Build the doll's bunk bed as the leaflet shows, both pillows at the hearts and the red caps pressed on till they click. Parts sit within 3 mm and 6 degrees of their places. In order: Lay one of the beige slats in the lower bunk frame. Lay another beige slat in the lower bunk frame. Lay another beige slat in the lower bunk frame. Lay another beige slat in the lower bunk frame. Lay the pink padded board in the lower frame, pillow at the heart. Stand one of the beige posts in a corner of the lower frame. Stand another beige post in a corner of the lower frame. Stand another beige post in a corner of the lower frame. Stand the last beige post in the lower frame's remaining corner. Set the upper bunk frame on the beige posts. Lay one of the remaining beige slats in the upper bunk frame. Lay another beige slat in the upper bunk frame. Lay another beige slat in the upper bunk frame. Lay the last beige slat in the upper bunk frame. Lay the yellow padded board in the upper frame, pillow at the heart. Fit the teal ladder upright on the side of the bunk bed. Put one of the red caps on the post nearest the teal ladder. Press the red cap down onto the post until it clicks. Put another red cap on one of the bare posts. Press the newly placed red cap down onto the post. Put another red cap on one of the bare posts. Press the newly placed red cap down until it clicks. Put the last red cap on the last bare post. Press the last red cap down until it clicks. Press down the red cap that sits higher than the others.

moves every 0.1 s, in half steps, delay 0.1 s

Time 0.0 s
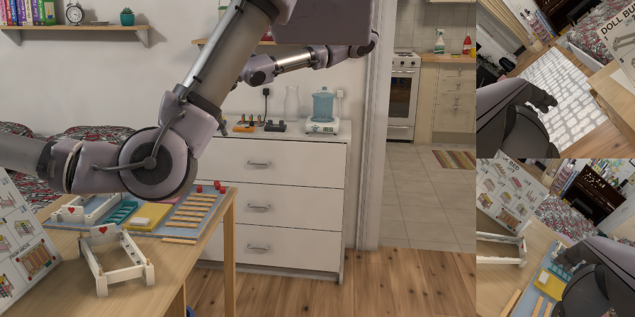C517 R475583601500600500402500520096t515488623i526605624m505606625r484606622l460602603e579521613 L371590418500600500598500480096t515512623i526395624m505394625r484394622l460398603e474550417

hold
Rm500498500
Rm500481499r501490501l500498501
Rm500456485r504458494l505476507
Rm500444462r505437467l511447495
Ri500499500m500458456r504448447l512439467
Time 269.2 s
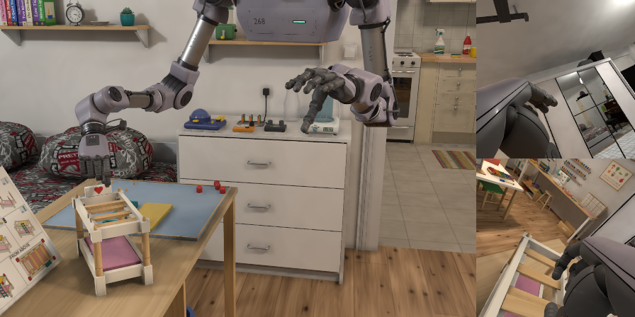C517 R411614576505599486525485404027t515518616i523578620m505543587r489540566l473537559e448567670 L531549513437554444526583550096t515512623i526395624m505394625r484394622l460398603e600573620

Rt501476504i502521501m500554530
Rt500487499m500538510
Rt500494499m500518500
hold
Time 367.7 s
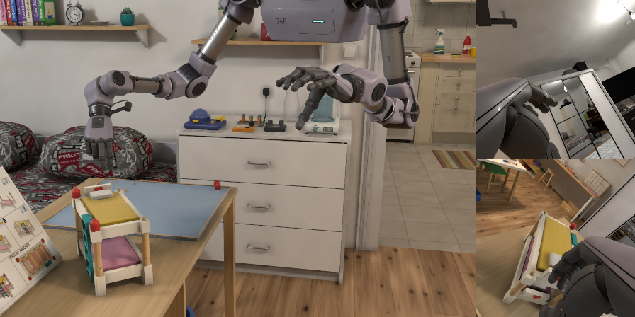C517 R404609609501600500514500401031t515523625i523570625m505570625r489540566l473538559e459561684 L528549520430554454534583545096t515512623i526395624m505394625r484394622l460398603e612573616

R439502414501538503500
R444504422501534503500
R460516445501524503500
R478526471501514503500
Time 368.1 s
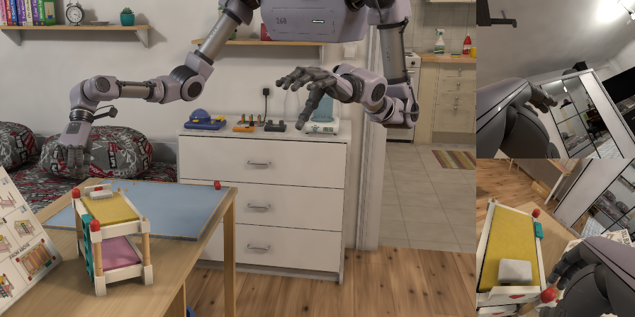C517 R391609591501600500486500401031t515523625i523570625m505570625r489540566l473538559e457559662 L528549520429554454534583545096t515512623i526395624m505394625r484394622l460398603e612573616

R491524492
hold
hold
hold
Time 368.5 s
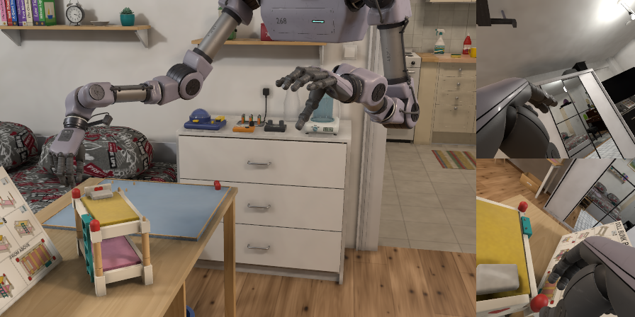C517 R388613587500600500480500402031t515523625i523570625m505570625r489540566l473538559e457557656 L528549520429554454534583545096t515512623i526395624m505394625r484394622l460398603e613573615

hold
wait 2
R499502502
hold
hold
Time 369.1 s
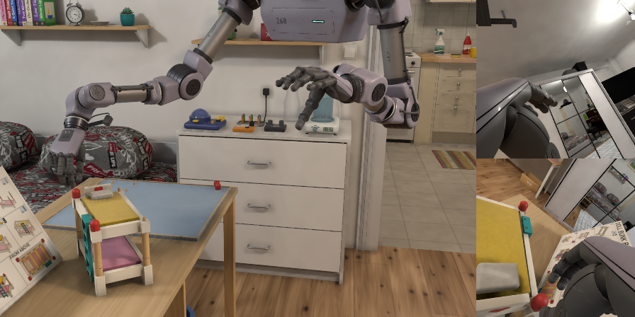C517 R388613587500600500480500402031t515523625i523570625m505570625r489540566l473538559e457557656 L528549520429554454534583545096t515512623i526395624m505394625r484394622l460398603e613573615

hold
R497504483
R495508468
R494508462
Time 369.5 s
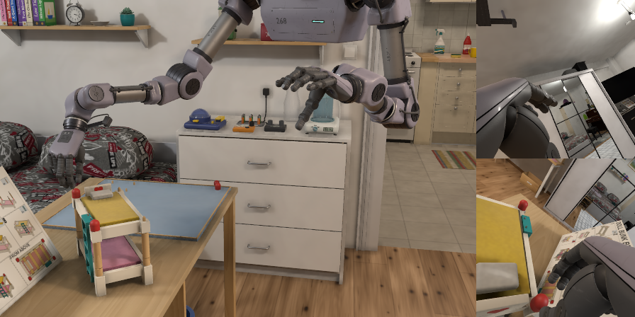C517 R388614585500600500480500402031t515523625i523570625m505570625r489540566l473538559e457556655 L528550520429554454534583545096t515512623i526395624m505394625r484394622l460398603e613573615

R495510475
R499512490
R501512498
R504512505
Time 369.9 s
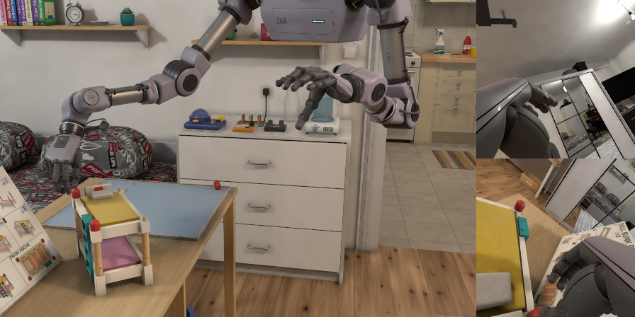C517 R387616580500600500480500402031t515523625i523570625m505570625r489540566l473538559e456553648 L528549520429554454534583545096t515512623i526395624m505394625r484394622l460398603e612573615

R507518507
R511522509
R512528511
R516532513
